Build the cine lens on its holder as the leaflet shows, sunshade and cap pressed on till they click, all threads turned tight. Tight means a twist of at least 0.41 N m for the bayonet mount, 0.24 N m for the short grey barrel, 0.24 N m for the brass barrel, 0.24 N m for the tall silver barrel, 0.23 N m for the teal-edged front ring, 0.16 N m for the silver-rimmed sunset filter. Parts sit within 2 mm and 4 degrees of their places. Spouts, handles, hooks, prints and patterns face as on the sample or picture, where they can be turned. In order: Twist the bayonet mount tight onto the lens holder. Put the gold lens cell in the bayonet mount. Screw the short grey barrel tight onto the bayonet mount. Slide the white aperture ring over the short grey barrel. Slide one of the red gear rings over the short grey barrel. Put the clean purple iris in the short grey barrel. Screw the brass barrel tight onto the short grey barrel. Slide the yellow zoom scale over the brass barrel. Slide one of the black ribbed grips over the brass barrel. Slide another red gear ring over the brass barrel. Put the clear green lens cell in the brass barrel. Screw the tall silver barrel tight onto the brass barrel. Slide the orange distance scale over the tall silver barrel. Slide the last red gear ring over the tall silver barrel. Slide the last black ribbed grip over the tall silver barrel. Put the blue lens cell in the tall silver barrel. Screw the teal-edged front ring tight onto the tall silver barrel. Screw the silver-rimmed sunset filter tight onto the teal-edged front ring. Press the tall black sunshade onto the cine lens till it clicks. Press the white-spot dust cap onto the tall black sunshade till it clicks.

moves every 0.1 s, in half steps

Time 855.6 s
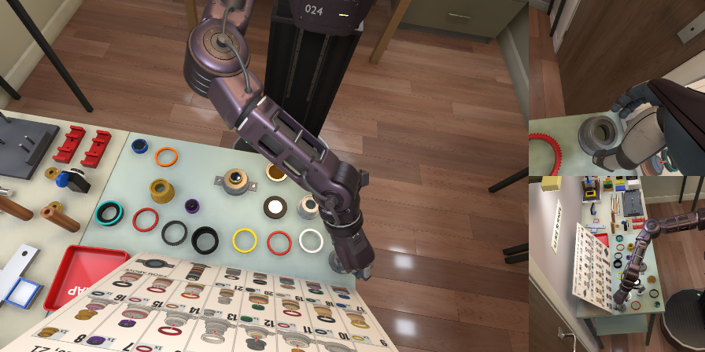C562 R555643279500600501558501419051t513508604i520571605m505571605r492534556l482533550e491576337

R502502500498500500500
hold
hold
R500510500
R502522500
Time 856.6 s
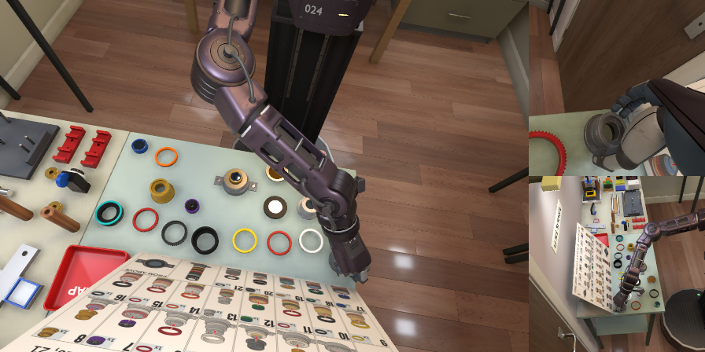C562 R555648278500600500558500419051t513508604i520571605m505571605r492534556l482533550e493580337

hold
hold
Rt500505500i500495500m500495500
R500500502
Rt500505500m500495500
Rt500504500i500495500m500495500
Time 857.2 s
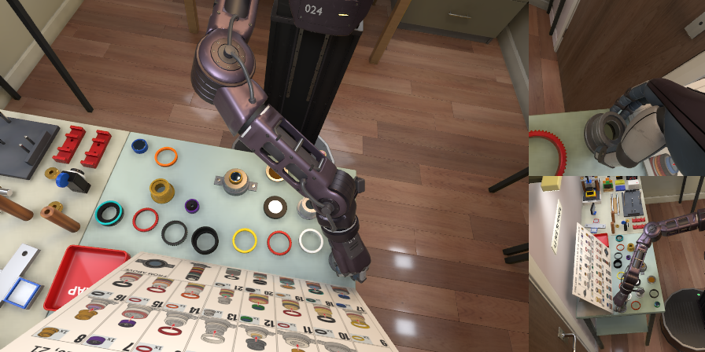C562 R555648278500600500558500419042t513512604i520566605m505567605r492534556l482533550e493580337

R502500502t500504500i500495500m500495500
Rt500504500i500495500m500495500
Ri500499500m500499500
Rt501511498i499496499m500497499r500500498l500500499
Rt501518496i499493498m500494498l500500498
Rt501518496i499492498m500493498r500500497
Rt501518496i499489498m500491497l500500498
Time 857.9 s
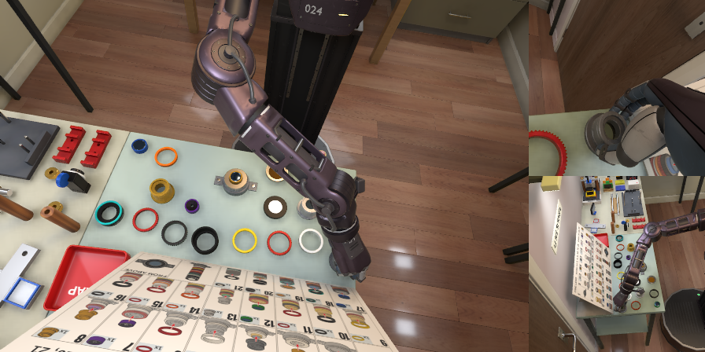C562 R555648278500600500558500419036t513515604i520564605m505564605r492534553l482533548e493580337

R502494502r500500498l500500498
R502488502r500500498
R500474502500490500500m500491498r500500498l500501498
R498462504500476500500
R487452511500456500500r500500498l500501498
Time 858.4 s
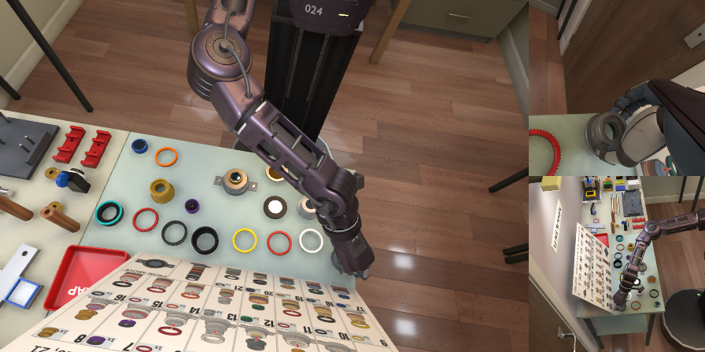C562 R555643279500600500566500425036t513515604i520563605m505563605r492533550l482534545e492578337

R472450523500438500500
R456454535500428500500
R446466544500422500500t501518496r500501498l500501499
R439480551500420500500
R435492553500420500500e458516519
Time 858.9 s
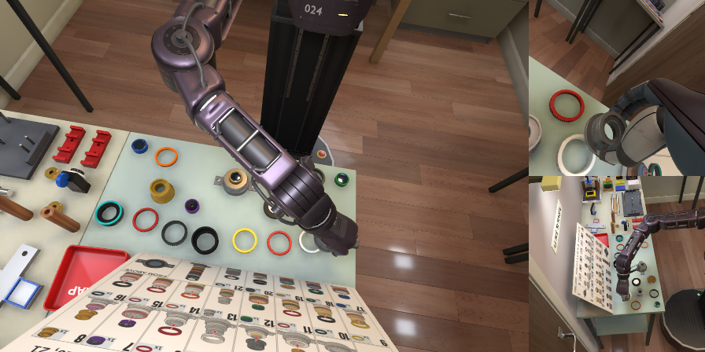C562 R545635286500600500595500470035t513515604i520563605m505563605r492534548l482535543e479579340

R432498556500420500500
R428500558502420500500r499501499
R426500560502420500500
R424500561502420502500e477486509
R424500561500420502500e478462502
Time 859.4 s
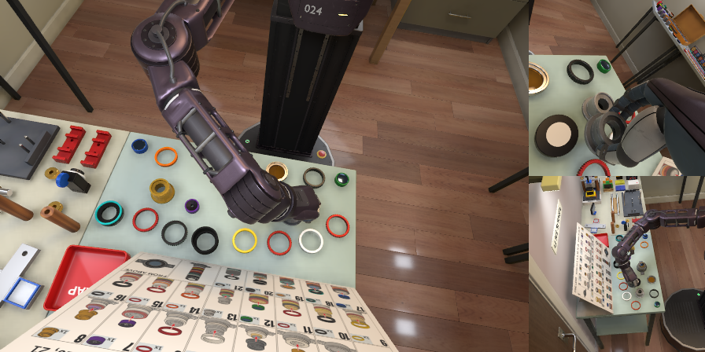C562 R525635301501600499591500541035t513515604i520563605m505563605r491535547l482535543e471580344

R422500561500420502500e480452500
R422500563502420502500e486434500
R421500565502420502500e493414495
R420498563502422502500
R422500561502424502500e506418499
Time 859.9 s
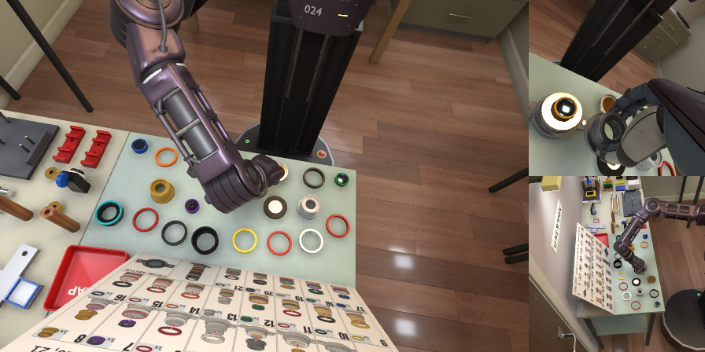C562 R507635316501600499548500588035t513515604i520563605m505563605r491535547l482535543e468564344

R433502554502432502500e506436501
R450508540500446504500e506458501
R469512526500466504500e502488500
R485508512500484502500
R497502506
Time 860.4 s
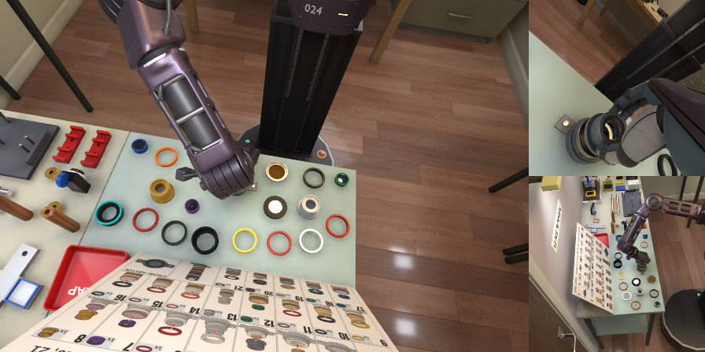C562 R498637323501600500517500599035t513515604i520563605m505563605r491535547l482535543e468555344

hold
R502498502500500502500
hold
R502502502
R504506502
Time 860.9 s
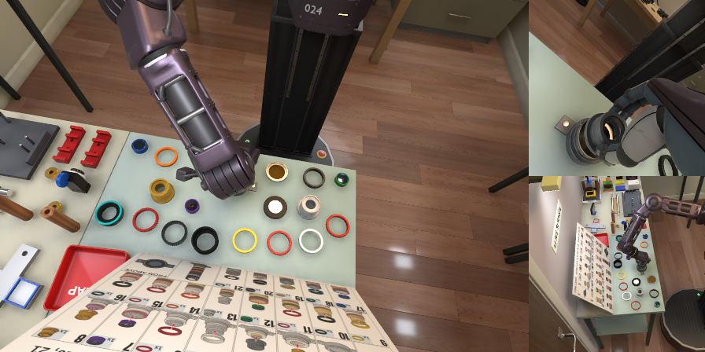C562 R498637323500600500516500599035t513515604i520563605m505563605r491535547l482535543e468555344

R504510502
R502512502
R502512502
R502512502
hold
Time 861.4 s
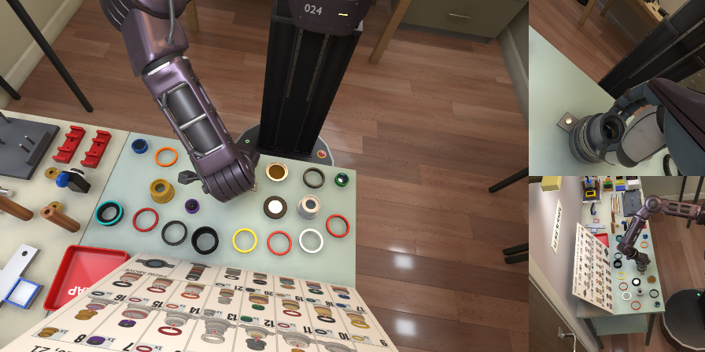C562 R498640323500600500516500599035t513515604i520563605m505563605r491535547l482535543e469558344

hold
hold
R502502502500526500500
R502502502500554500500
R502502502500586500500
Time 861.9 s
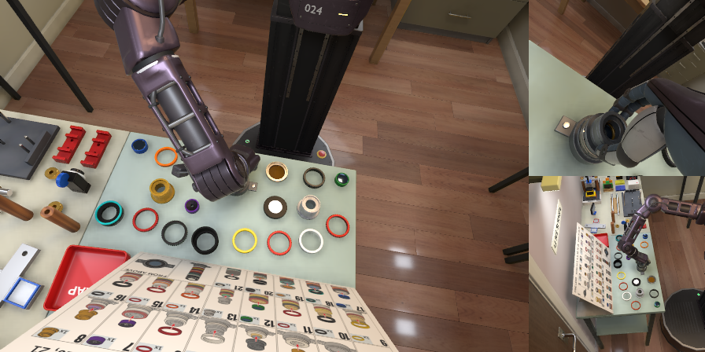C562 R498640323500600500537500593035t513515604i520563605m505563605r491535547l482535543e466558345

R504502502500604500500e419530555
R504502500500616500500e402544575
R502502500500618500500
R502500500500618500500
R502500500500618500500e434500578
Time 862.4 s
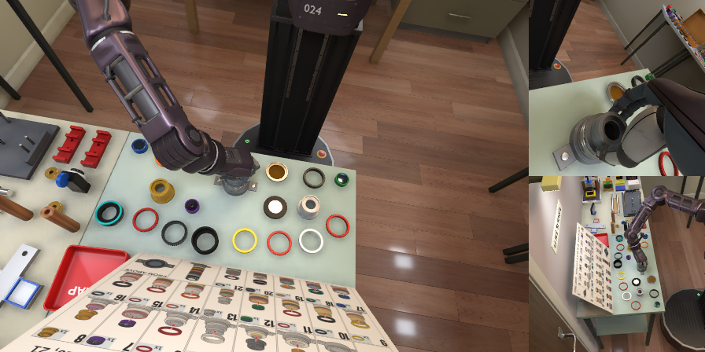C562 R498640323499600500597501524035t513514604i520562605m505562605r491535547l482535543e447564360

R500502500498618500500
R500502498498612500500e460478559
R500500498498588498500t503519496r500501500
R500500500500560498500
R502500498500540498500
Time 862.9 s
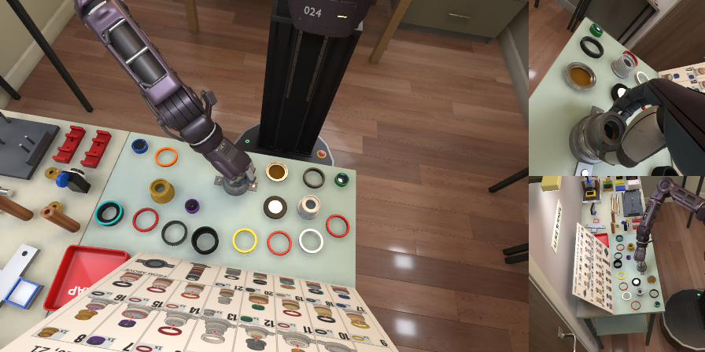C562 R498640323500600500589500454035t513515604i520563605m505563605r491536547l482535543e440558371

R500502500500534500500e520450480
R502500502500534500500e509470491
R502500502500532500500
R502502502500536500500
R502502502500556500500
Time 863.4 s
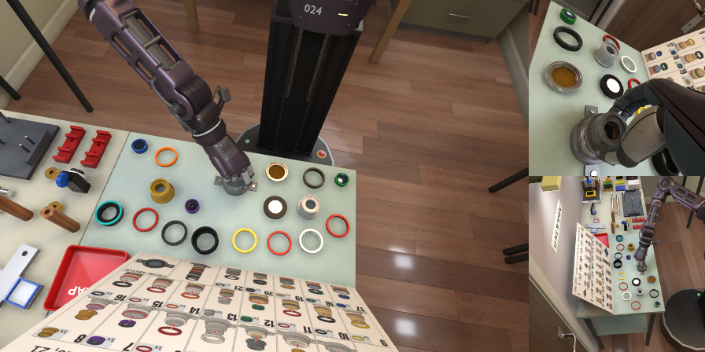C562 R498640323500600500572500431035t513515604i520562605m505563605r491536547l482535543e440556372

R500502502500582500500
R498500500500602500500
R498500500498614500500
R500500500498610500500e524542463
R500500500498598500500
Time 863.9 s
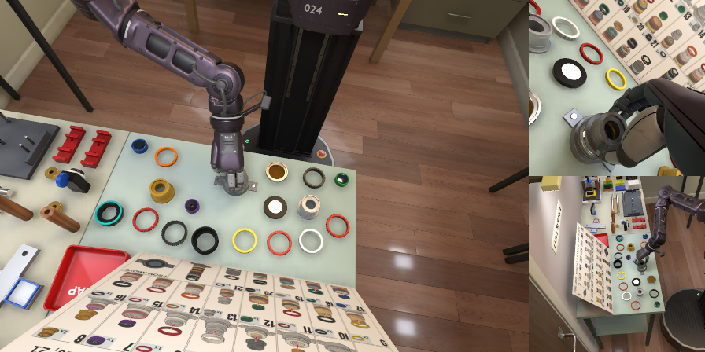C562 R498640323501600500498500400035t513515604i520563605m505563605r491536547l482535543e438574375

R502500502500584500500e545500433
R504502502502580500500e568440402
R502502502502576502500
R500500502502578504500e613374389
R498500502502586504500e619402411
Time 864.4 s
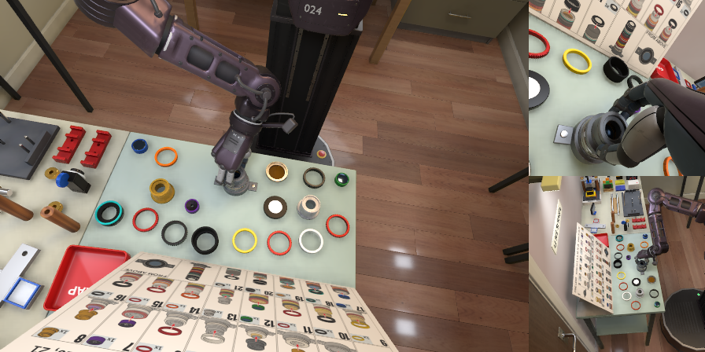C562 R498640323501600500438500422035t512515604i520563605m505563605r491536547l482535543e455560353

R498500502502600502500e625422426
R498500504502602502500e611444448
R500500502500592502500e591456464
R500500502500566502500e558482480
R500500502500534500500
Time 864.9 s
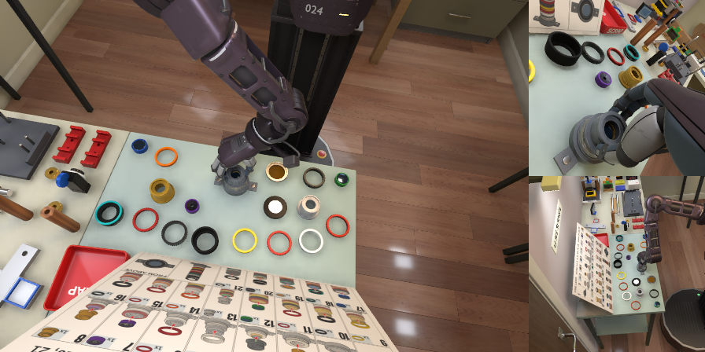C562 R497640323500600500402500480035t514515604i520563605m505563605r491536547l482535543e478547341

R500500502
hold
hold
R500500502500498502500t501510498i499495499m500496499
R500500502500496500500t499500500i500499500m500499500
Rt500498500i500502500m500502500
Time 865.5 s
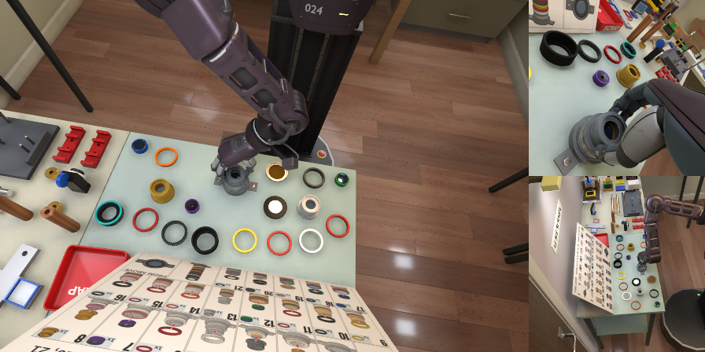C562 R497640323500600500402500481037t514513604i520563605m505563605r491536547l482535543e479547341

R502500502500494500500t500497500i500504500m500505500
R502500502500474502500t500496500i500507500m500507500r500500501l500500501
R502500500500446500500t499496500i500505500r500499504l501497503
R502498500500416500500t499498500r500499503l500499503
R502498502500398500500m501501500r500499505l500498504e448492526
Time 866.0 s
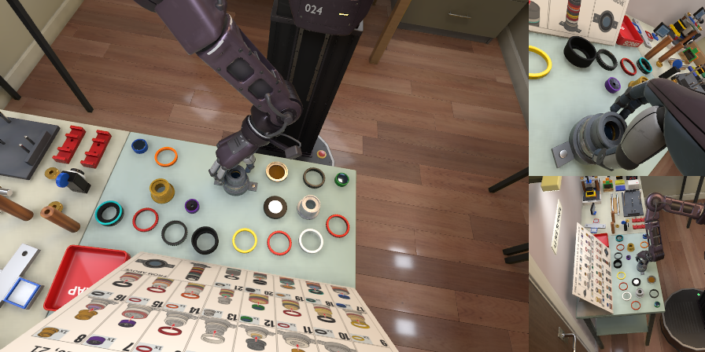C562 R497640323500600500413500451049t513508604i520569605m505570605r492535550l482534546e476545343

R502498502500388500500r500499504l500499503e412510544
R502500500500384498500r500499504l501499503e382528565
R500500500500384498500r500500502e376532582
R502498500498384500500e387526589
R502498500498384500500r500500501l500500501e407524589
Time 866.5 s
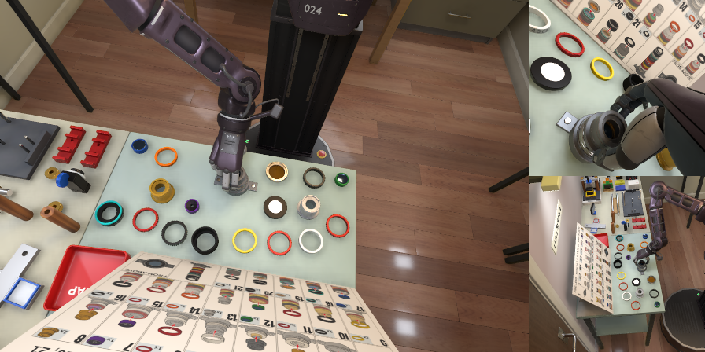C562 R497640323500600501489501401049t513508604i520570605m506570605r492534555l482533549e452549357

R502498500498386500500e428516578
R502498500498406498500e457510553
R502498498500428498500e477506531
R502500498502442498500
R502498500500446500500
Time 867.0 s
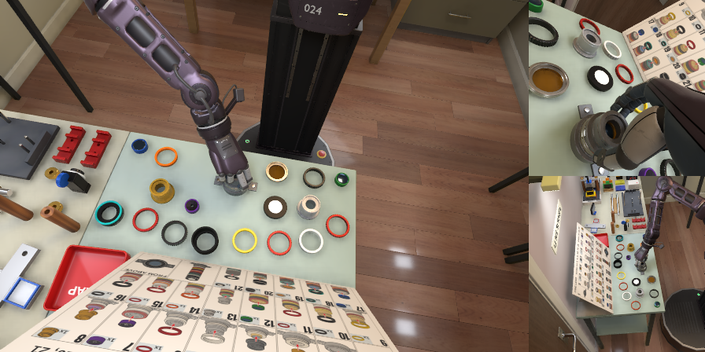C562 R497640323500600501559501419049t513508604i520570605m506570605r492534555l482533550e443551368

R502498500500452500500
R502498500500460500500
R502500498498464500500e498506500
R502500500498468500500
R502500502500468500500
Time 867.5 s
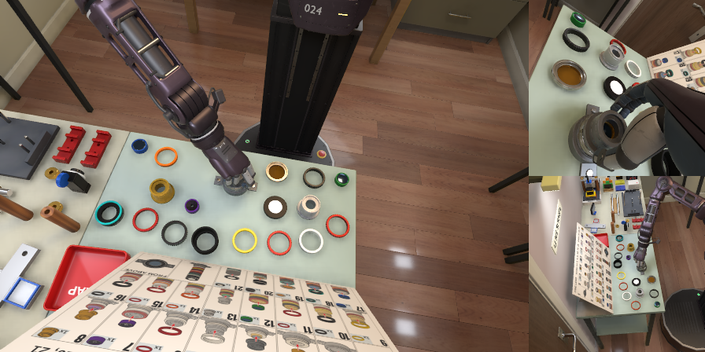C562 R497640322500600500582500443049t513508604i520570605m506570605r492534555l482533550e443552368

R504498502500466500500
R504500504500464500500
R502500502500444500500
R502500502500414500500
R502498502500390500500e528548459
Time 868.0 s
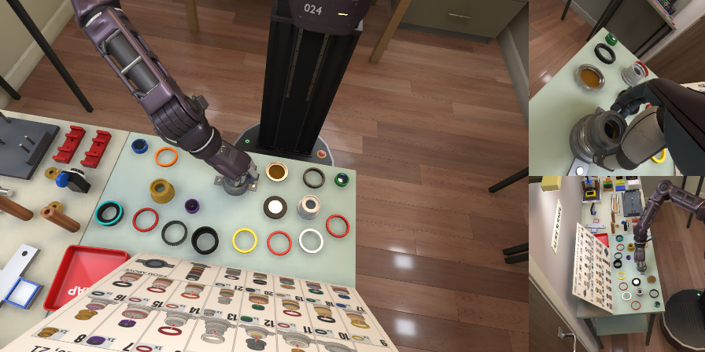C562 R497640322499600500598501481049t513508604i520570605m506570605r492534555l482533550e440564370

R504498502500382498500
R506498501500384500500e557514429
R504500504500384500500e563502431
R502500504500382500500e574484426
R500500504500382500500e581468427
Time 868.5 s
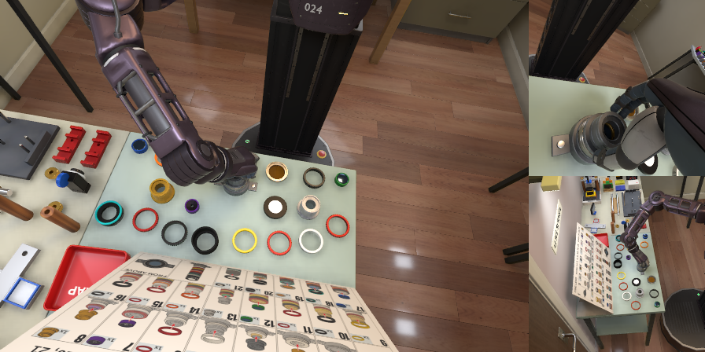C562 R498640323501600500571499571049t513508604i520570605m506570605r492534556l482533550e453568355

R500500502498396502500
R500498502498414502500
R500498502500442502500e559454465
hold
R500498500
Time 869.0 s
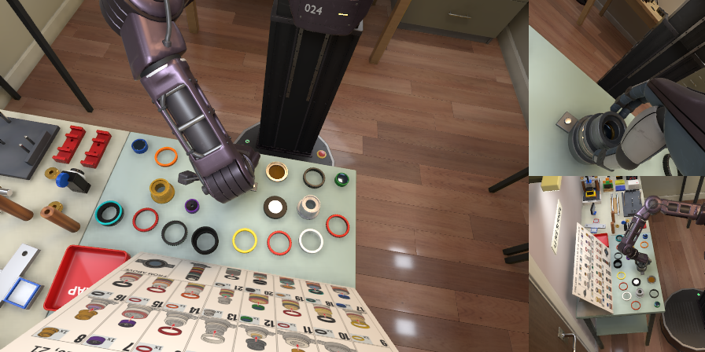C562 R498640323501600500516499599049t513508604i520570605m506570605r492534556l482533550e468559344

hold
hold
Rt500506500i499495500m500495500
R504500504498502500500
Ri500495500
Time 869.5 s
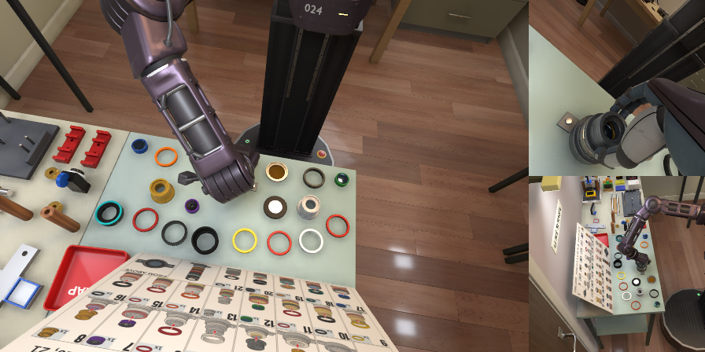C562 R498640323501600500517500599042t513512604i520566605m506566605r492534556l482533550e468559344

R502498502500502500500t500499500i500495500m500495500
Ri500495500
Ri500499500m500495500
Rt500504500i500499500m500499500
R502500500500504502500t500509499i500496499m500498499r500500498l500501498
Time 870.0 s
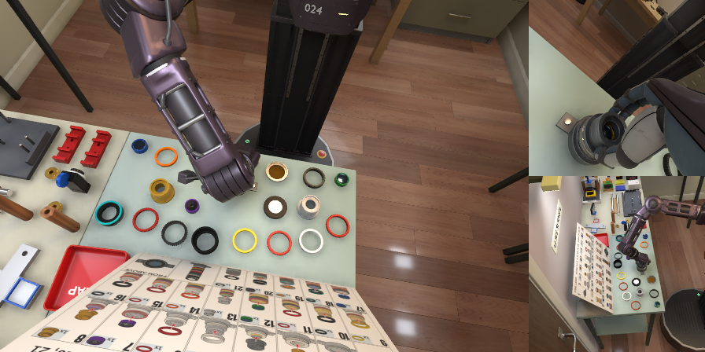C562 R498640323501600500518500598039t513512604i520563606m506563605r492534555l482533550e468559344

R502500500500526502500t500510499m500497499l501500498
R502500502500554500500t500507499r500500497l501500498
R502500502498584500500t501507499i499495499m499495499l501500498
R502500502500602500500r500500498e423522555
R502498500500614500500t502508499r500500498l500500498e407536572
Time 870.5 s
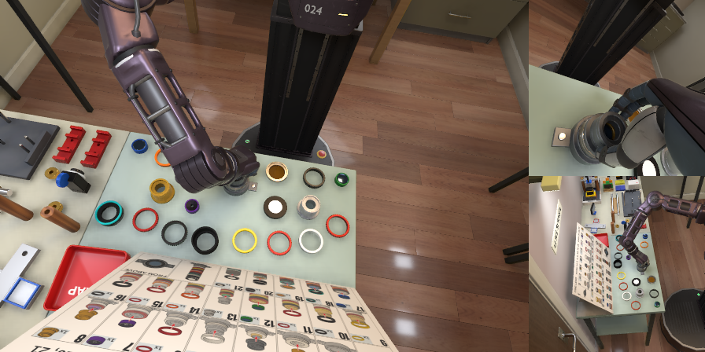C562 R498640323500600500569500572037t512513604i520562605m505562605r492534552l483533547e459561350

R500498500500616498500t502510499i499495499m500496499r500500498l500500498
R500498498500618500500t502511499m500496499r500500498e424512579
R500500500500618500500i499494499m500495499r500500498l500501498
R500498500500612500500i499493499r500500498e449490568
R500500500498604500500r500501498e462486556
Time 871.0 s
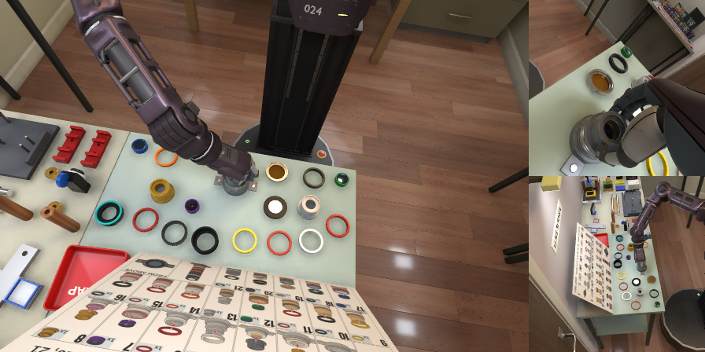C562 R498640322500600500599500485036t513514604i520563605m505563605r492534549l482534544e442563368

R500500500498586500500
R502498500498566500500
R500498500500552500500r500501499l500501499e502460500
R502500502502548500500e497490506
R502500504502548498500
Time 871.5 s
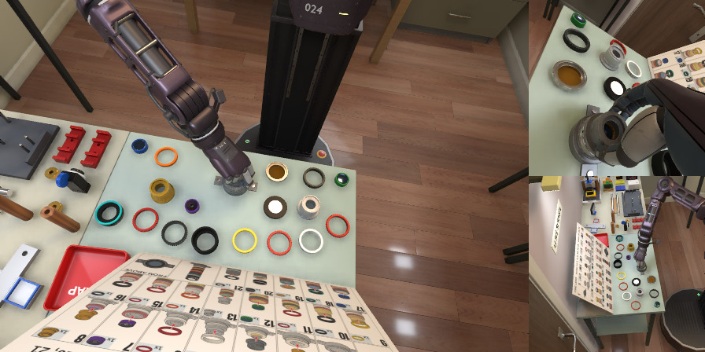C562 R498640322500600500578500438036t513514604i520563605m505562605r492535547l482535543e440557372

R502500504502560500500
R500500502500578502500
R500500500498594502500
R498498500498608502500
R498498500498608500500e521548472
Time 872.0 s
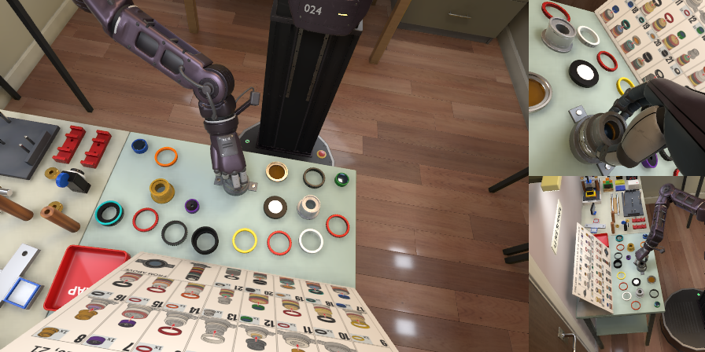C562 R497640322500600501519501402036t512514604i520563605m505563605r492535547l482535543e437572377

R500498500498596500500
R500498502498582500500e535514448
R504500504500574500500e548466422
R506500503502572500500e577404391
R502500502502574502500
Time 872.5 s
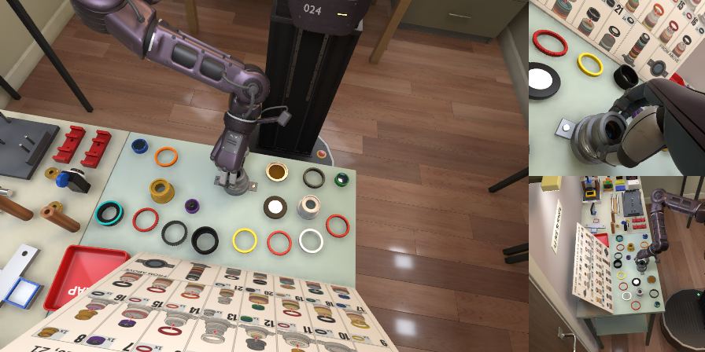C562 R498640323501600500455501411036t511514604i520563605m505563605r492535547l482535543e447569361

R498498502502578502500e612386403
R498498502500592502500e620410419
R498498502500602502500e612438438
R500498504502600502500e594460456
R502498504502582502500e571466472
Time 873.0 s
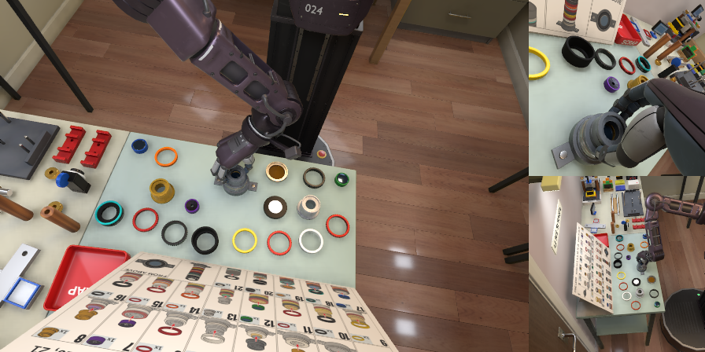C562 R497640323500600500406500466036t513513604i520562605m505562605r492535547l482535543e472550343

R502498504502550500500e547478485
R502498502500522500500
hold
hold
Rt501509499i499495500m501496499r500501499e506494499
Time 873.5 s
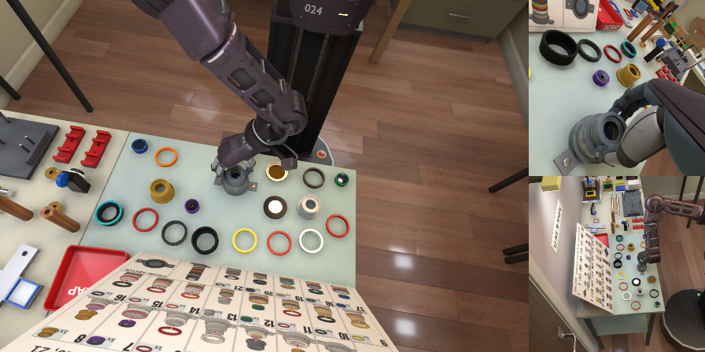C562 R497640323500600500402500482036t513513605i520562605m505562605r492535547l482535543e478547341

R502498502500496500500t500503500i499498500m500499500r500501500
Rt500499500i500501500m500501500r500499500
R502498502500494500500t500497500i500503500m499503500r500499500e506494499
R502498502500474500500t500495500i500505500m500505500e504490502
R502498500500446502500t500495500i500506500m500507500r500499502l500498502
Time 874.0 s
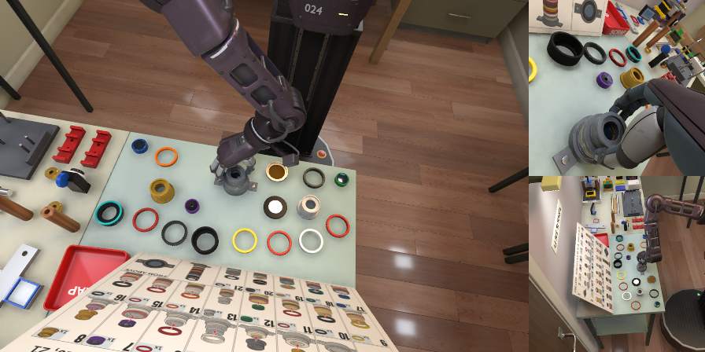C562 R497640323500600500405500470045t513509605i520566606m505566605r492535547l482535543e479545341

R500500500500418500500t500499500m500505500r500499505l500498505
R502500500500398500500l500500504e433502529
R502500502500386500500l500500502e400520545
R502498502500384500500r500500502l500500501e376534566
R502498500498382498500m501500500l500500501e376532582
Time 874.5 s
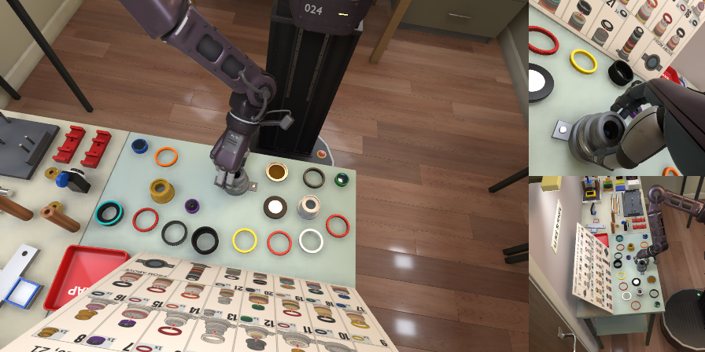C562 R497640323500600501461501408048t513509605i520570605m505570605r492534553l482533547e463547349

R502498500498382498500r500500503l501499503e389532591
R502498500498382500500e407522589
R502498500500388500500e434516574
R502498500500408498500e457510553
R502498500500428498500e475506533
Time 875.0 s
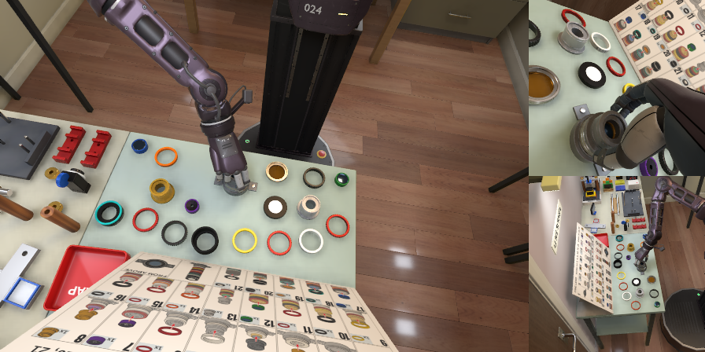C562 R497640323500600501547501412048t513509605i520570605m506570605r492534555l482532550e444551367

R502498500500442498500
R502500500500446500500
R502500500500452500500
R502500500500460500500
R502498498498464500500e498506500
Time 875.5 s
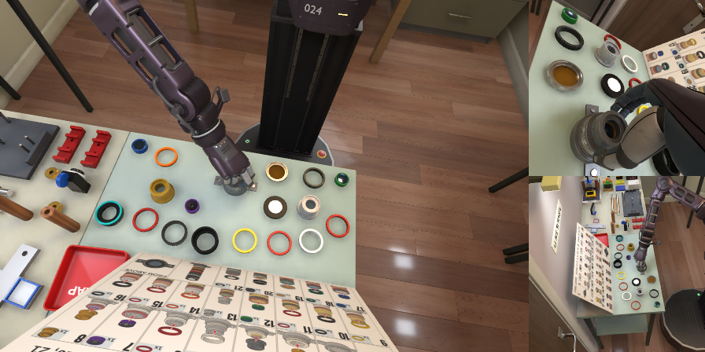C562 R497640323500600501577501437048t513509605i520570605m506570605r492534555l482532550e443551368

R504498500498466500500
R504500502498466500500
R504500502500466500500
R502500504500466500500
R502498502500444500500
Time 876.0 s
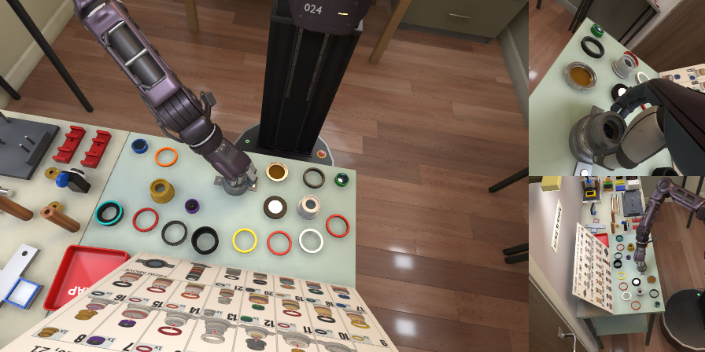C562 R498640322500600500592500461048t513509605i520570605m506570605r492534555l482532550e440559371

R502500502500414500500e510552483
R504500502500392500500
R504498502500382500500
R504498502500384500500e555520432
R502498504500382500500
